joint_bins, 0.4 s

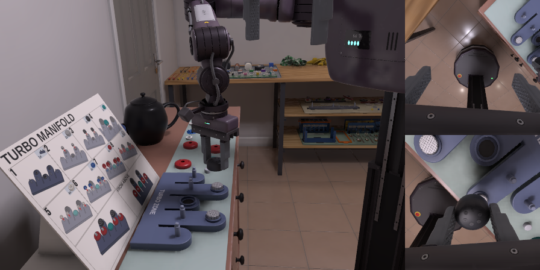R joints 96 49 -111 113 -74 -2 139, 422 -201 114, 0 0 -100, 25 -97 0, 45. L joints 147 9 -130 82 -74 59 150, 505 86 435, 0 0 -100, 0 -100 0, 110. Torso joints 872. Camera 861 425 475, -51 -79 -35, -83 56 -5

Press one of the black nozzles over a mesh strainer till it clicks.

130 70 124 74 137 148 135 81 128 129 129 129 128 127 129 255 129
